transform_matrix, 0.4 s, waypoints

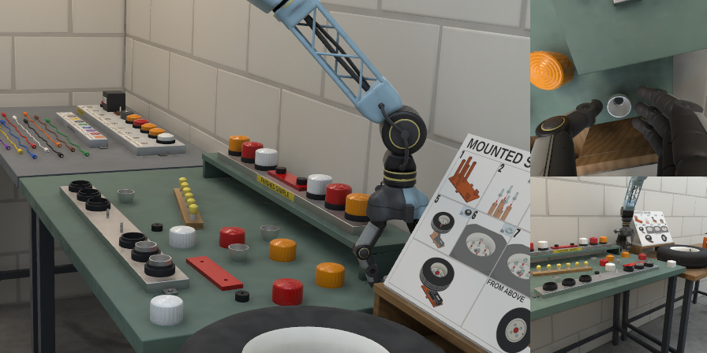R 734 -510 887, 2 -2 -100, 87 -50 3, 54, tips 0 -39 176, 30 37 178, 0 38 178, -30 37 178. Camera -478 -1518 1448, 64 73 -24, 76 -65 5
matrix: 0.497 0.867 0.020 0.734 0.868 -0.497 -0.022 -0.510 -0.009 0.028 -1.000 0.887; gripper: 0.054; thumb: 0.000 -0.039 0.176; index: 0.030 0.037 0.178; middle: 0.000 0.038 0.178; ring: -0.030 0.037 0.178

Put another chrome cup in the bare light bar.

matrix: 0.497 0.867 0.031 0.734 0.868 -0.496 -0.027 -0.510 -0.008 0.040 -0.999 0.883; thumb: 0.000 -0.040 0.175; index: 0.030 0.038 0.178
